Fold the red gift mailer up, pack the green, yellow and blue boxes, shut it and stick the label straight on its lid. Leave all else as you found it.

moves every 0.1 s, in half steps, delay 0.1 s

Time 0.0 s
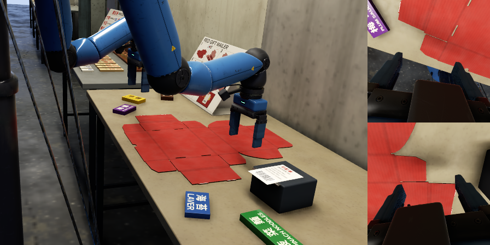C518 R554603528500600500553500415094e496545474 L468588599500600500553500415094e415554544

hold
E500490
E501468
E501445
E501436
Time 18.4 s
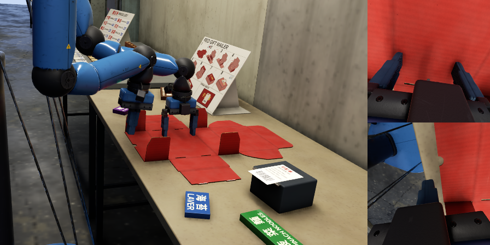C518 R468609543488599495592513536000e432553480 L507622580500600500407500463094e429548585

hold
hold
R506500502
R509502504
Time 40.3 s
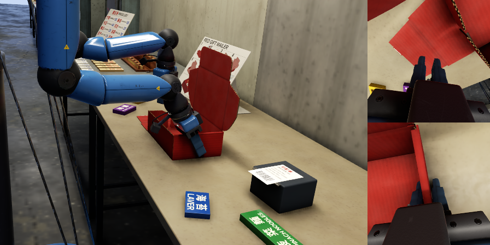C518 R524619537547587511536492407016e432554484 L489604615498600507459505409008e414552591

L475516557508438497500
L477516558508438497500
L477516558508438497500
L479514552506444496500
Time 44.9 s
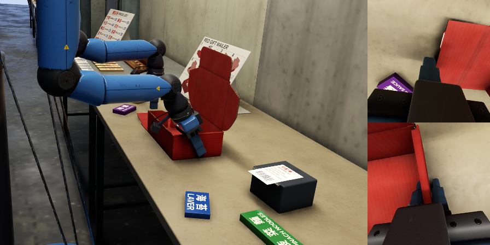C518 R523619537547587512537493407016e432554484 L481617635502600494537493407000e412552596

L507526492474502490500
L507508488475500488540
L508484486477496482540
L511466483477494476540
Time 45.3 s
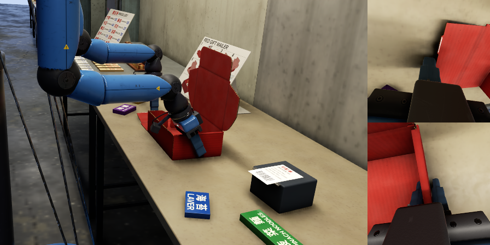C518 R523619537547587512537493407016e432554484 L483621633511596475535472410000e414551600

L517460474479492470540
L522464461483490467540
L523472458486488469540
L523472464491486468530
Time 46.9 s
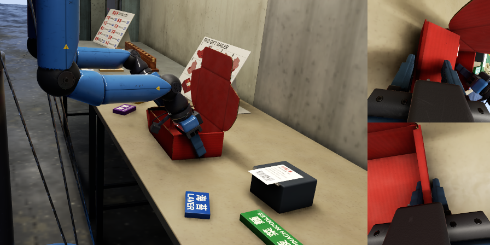C518 R523619537547587512536493407016e432554484 L498604601568564464527433431051e391554583

L519492456539500515500
L519500458543500517500
L513508473543502517500
L506516490542502514494
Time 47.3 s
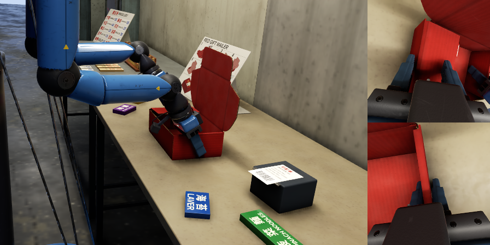C518 R523619537547587512536493407016e432554484 L502602592559580486534461414052e389554585

L502526501540500514500
L500536506537500515489
L499542508532500512500
L500546506523500511500
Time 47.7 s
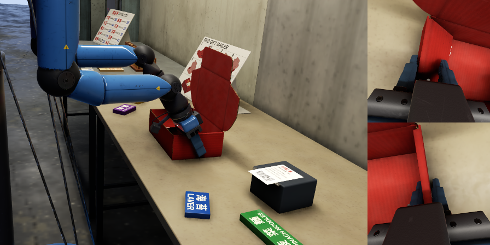C518 R523619537547587512536493407016e432554484 L502608591550586511536491407041e393554587

L500540504
L498532506504500501485
L495520513506500502500
L494512515507500503490
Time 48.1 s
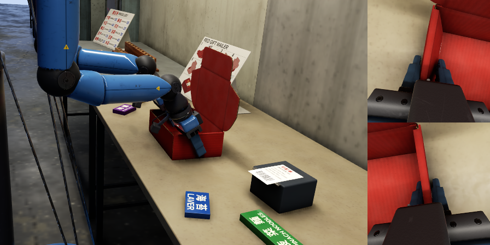C518 R523619537547587512536493407016e432554484 L502615593547586518536500407030e395554587

L493512517509500506490
L494512515509498506490
L493508519512498507490
L491508522516498508490
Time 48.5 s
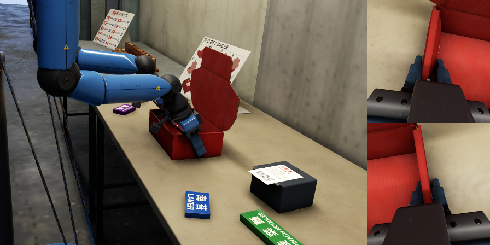C518 R523619537547587512536493407016e433554484 L502615593548586518535500406025e395554587

L492516520516498508490
L494528515512496507500
L495538513
L495544513
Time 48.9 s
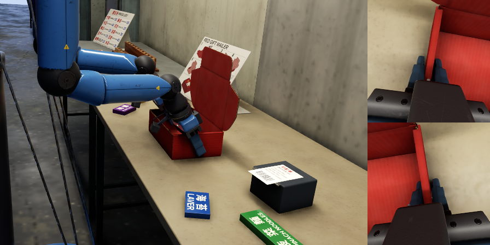C518 R523619537548587511536493407016e433554484 L501616595547586522535505407018e395554587

L496538511
L496540511
L496540511505498504495
hold
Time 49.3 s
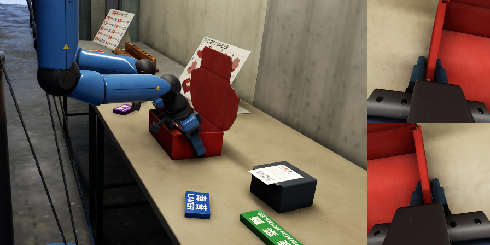C518 R523619537548587512536493407016e433554484 L501618595545587522536506407017e396554587

hold
hold
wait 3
L498520510
L499504508
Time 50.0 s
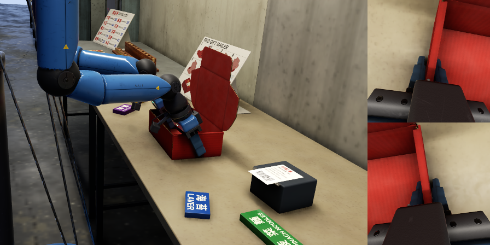C518 R523619537548587511536493407016e433554484 L501619595544587522536506407016e397554586

L500492506
L502484507
L502486505510500497500
L502492507511500500500
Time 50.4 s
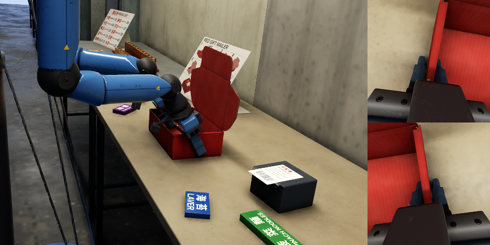C518 R523619538548587512537493407017e432554483 L501617596543587523536507407016e396554587

hold
L500500506
L500508506
L500512506
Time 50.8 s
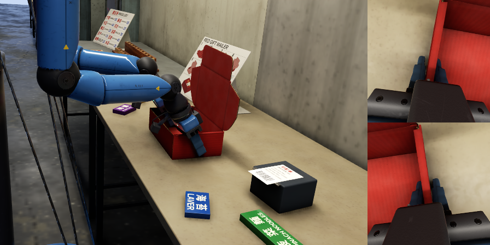C518 R524619538548587513537493407017e432554483 L501617596542587525535510407016e397554586

L500516506
L500518506
L499524508
L499530508
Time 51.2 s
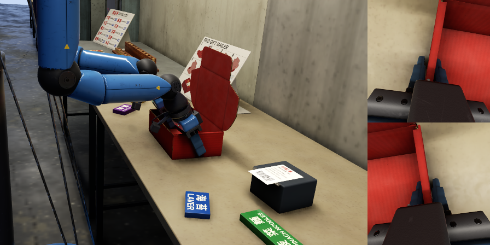C518 R523619538547587511536492407016e433554484 L500618596542587524535509407017e397554587

L498536510
L498540510
L497540512
L497540512509498499500
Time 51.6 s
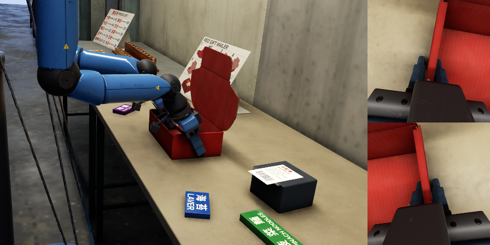C518 R523619537548587511536492407016e433554484 L501619596543587524535509407017e398554586

hold
hold
R508502497 L500518506505498498500
R510498497500500496514 L501498503501498496513
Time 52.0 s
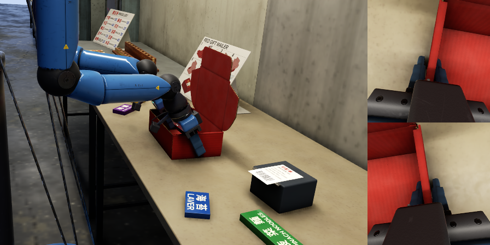C518 R523619537548587511536492407016e433554484 L501619596543587524535509407017e398554586

L501496503
L501496503
hold
hold
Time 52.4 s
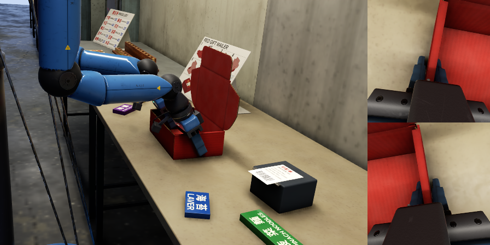C518 R524618537548587512535493407020e432554484 L501619596543587524536507407016e397554587

R500502500
R502498501 L502496501501500498500
R501470503504500501500 L502468501496500499500
R499434502507500503540 L503434499493500497540
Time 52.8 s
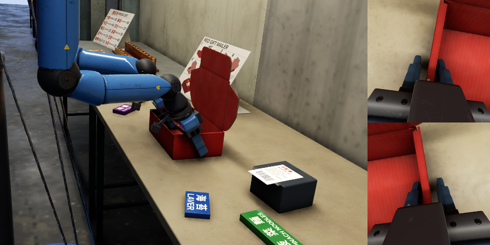C518 R524618537549587511536492407030e432554484 L501618596544586525536508407030e396554587

R498408499511502504540 L499408502489494496540
R497402490512510507540 L493402512484486498540
R498436461512532513540 L482438540481466505528
R500480434512554520540 L474480567479444511500
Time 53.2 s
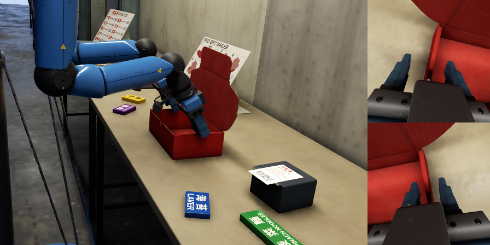C518 R524600536546587516533500405044e431554483 L500599597545587519541499409072e394554587

R503500422508564523528 L468500580478434513500
R501504421506566522500 L468502582480432512500
R497504419508566518500 L466504581482432512500
R496502419507566516500 L464502580485432511500
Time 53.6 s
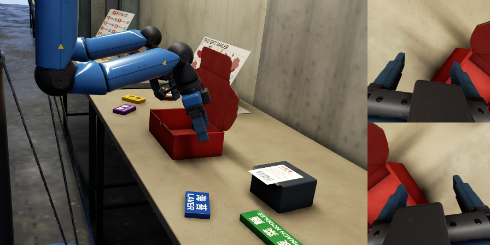C518 R524598520536593504487509401087e431554484 L493597613528594521578491438086e399554587

R493502420505568515500 L461502582488430508500
R494502422503568514500 L461502582489428506500
R494502422503568514500 L461502582491428507500
R494500422502568512500 L461502582493430506500
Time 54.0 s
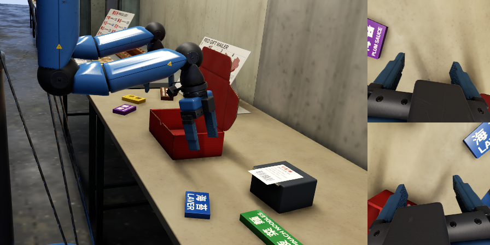C518 R522598503524597493440509421087e432554485 L485597631510597520599492487086e406553590

R492498422499568508500 L461500582496430505500
R490496423499568508500 L459498583496430505500
R490496427497564507500 L457496582498430506500
R492496432495560507500 L456496579500430504500
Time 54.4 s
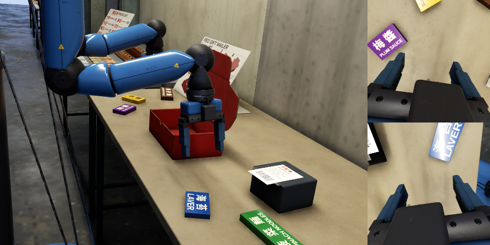C518 R521597486511598485408504462087e436554486 L476598650496599516591497541086e412552597

R493496446496550505500 L457496576502434505500
R494496461497536503500 L461496573502438505500
R495498479497520501500 L468496558502450505500
L475496542502464505500
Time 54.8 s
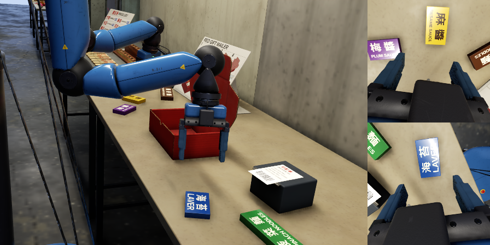C518 R519597473500598481400500499087e440554486 L467597667485598511559500581086e417549606

L487498523501480503500
hold
L500498500
hold
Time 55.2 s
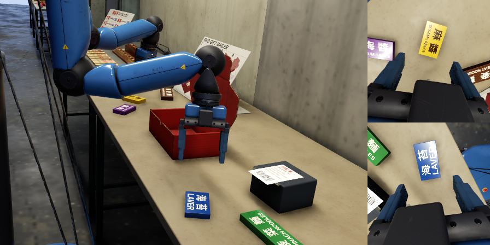C518 R519596473500598480400500502087e441554486 L463597673481598509543500590086e419548610

L500500500
hold
R498500499
R494498498
hold
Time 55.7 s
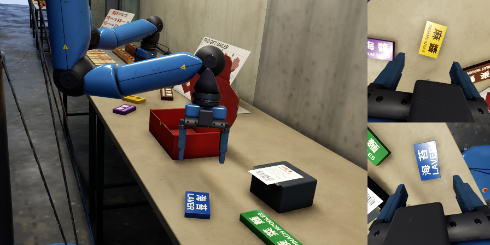C518 R519597473500598480400500502087e440554486 L463596673481598509544500590086e419548610

R498498499
hold
hold
R501524492499500502492
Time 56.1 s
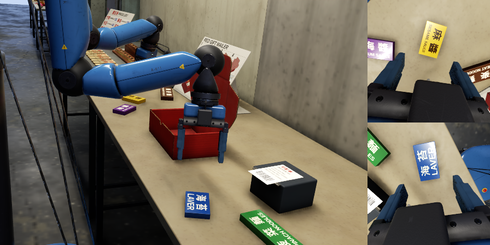C518 R518596472500598480400500502087e440554486 L463596673481598509544500590086e419548610

R501550481
R501566475
R500572472
R501570477
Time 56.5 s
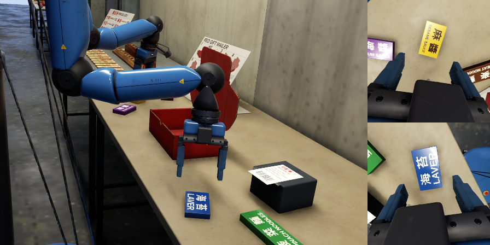C518 R519608468499598480400499502079e440554486 L463596673481598509544500590086e419548610

R500560483
R500546489
R501530492
R500514496
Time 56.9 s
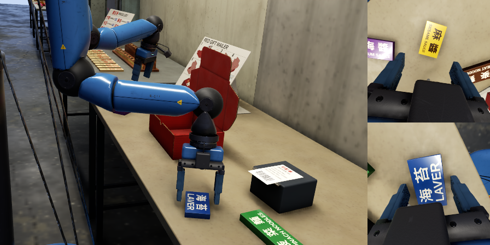C518 R519620465499598480400499502079e440554486 L463596673481598509544500590086e419548610

hold
R500500500
R500500500501502498468
hold
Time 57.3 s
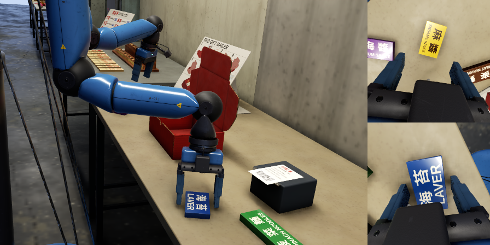C518 R519621464499598480400500502079e441554486 L463596673481598509544500590086e419548610

R500500500500500500500
hold
hold
hold
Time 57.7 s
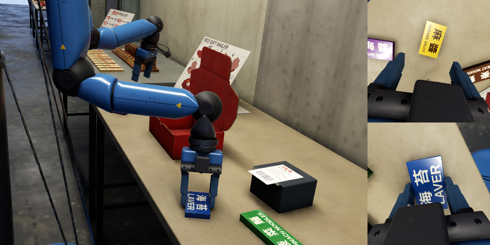C518 R519622464499598480400500503057e440554486 L463596673481598509544500590086e419548610

hold
hold
R500466500
R499434508500496500500
R499438545503472503500
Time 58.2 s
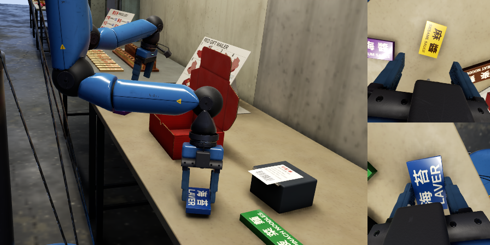C518 R519616464500598480400500502056e440554486 L464596673481598509544500590086e419548610

R500456582506448507500
R501466601506436507500
R502470608507432505500
R501472608507430505500
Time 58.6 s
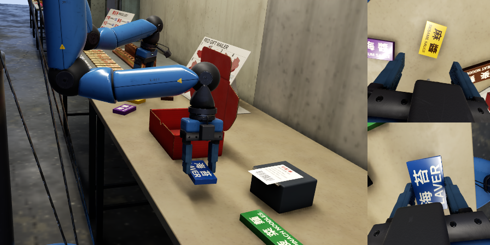C518 R519607482504599484407497463056e438554486 L463596673481598509544500590086e419548610

R499472607507430503500
R498470609507430503500
R498468609506430500500
R495470610503430497500
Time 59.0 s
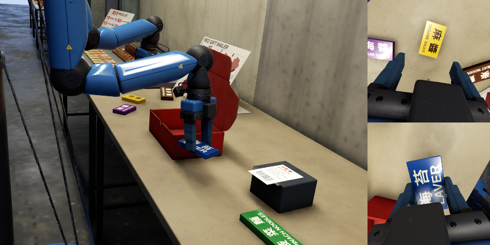C518 R519600506509599491439498421056e438554487 L463596673481598509544500590086e419548610

R495474612501430496500
R494478614502430494500
R491484617503430493500
R489498616500432494500
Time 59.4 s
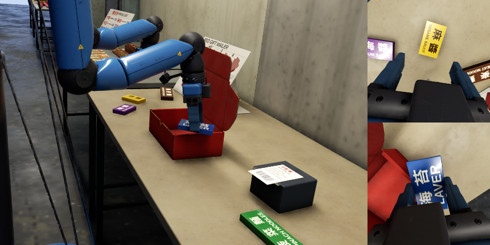C518 R518595531516599498488500401056e442554490 L463596673481598509544500590086e419548610

R487508609500438494500
R488514590502448494500
R490516569503462497500
R494510538503478499500
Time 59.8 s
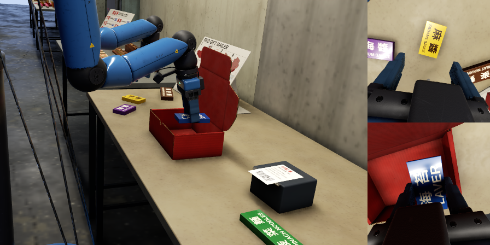C518 R515597553519598506530500405056e446553495 L463596673481598509544500590086e419548610

R497502512
R499500502500500500500
hold
hold
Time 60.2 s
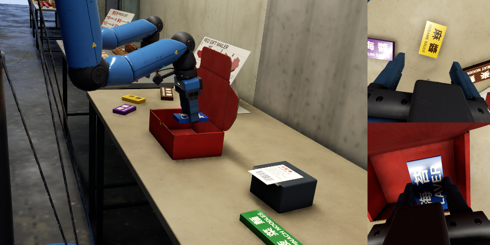C518 R514597556519598507536500407056e447553496 L463596673481598509544500590086e419548610

R504522501
R509548504
R511564504
R509570504500502500500
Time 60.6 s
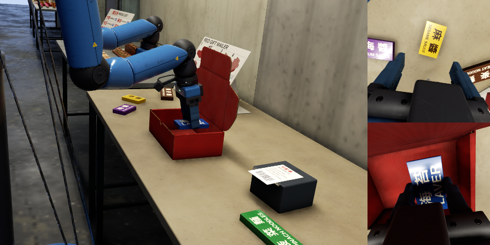C518 R516605556519598507536500407056e447553497 L463596673481598509544500590086e419548610

R504564501
R500554500
R500538500
R500524500501500498513
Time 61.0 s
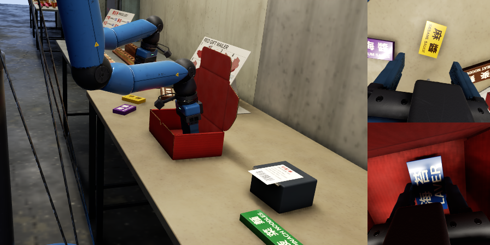C518 R517618557519598507535500406056e448552498 L464596673481598509544500590086e419548610

R500512500
R498504499
hold
hold
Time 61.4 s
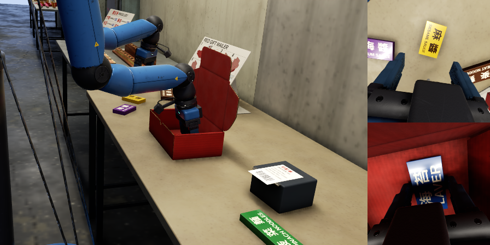C518 R517621557519598507535500406069e448552498 L463596673481598509544500590086e419548610

hold
R500466500
R500430500
R501402498
R505392487499502502517
